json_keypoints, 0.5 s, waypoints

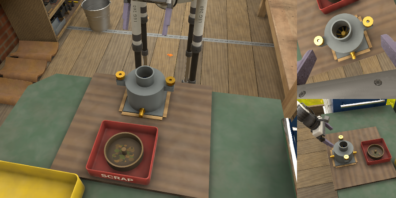R 587 -62 247, 58 -12 -81, -25 -97 -3, 110. Camera 1198 7 665, -64 -7 -77, -7 100 -3
{"arm": {"points": [517.5, -47.1, 344.5, 602.7, 1.0, 249.5, 570.4, -124.5, 245.4]}}

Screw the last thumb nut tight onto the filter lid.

{"arm": {"points": [498.8, -37.1, 347.0, 584.1, 16.1, 254.8, 566.7, -112.4, 255.8]}}
